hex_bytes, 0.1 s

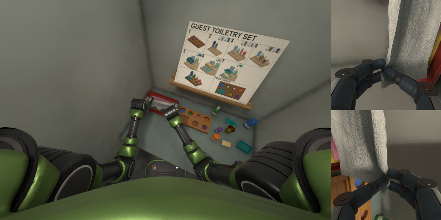R 75 735 453, 25 49 83, 14 -87 47, 0, tips 0 -6 141, 12 10 145, -12 9 145. L -114 735 509, 25 49 83, -14 87 -48, 0, tips 0 5 141, 12 -9 145, -12 -9 145. Base. Head 0 60. Camera 1711, 0 87 50, 100 0 0

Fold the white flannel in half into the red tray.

84483C87D7CD7C5822FFF8008008008008008008008008007B67B18A982F839823FF7800800800800800800800800800800800800800800
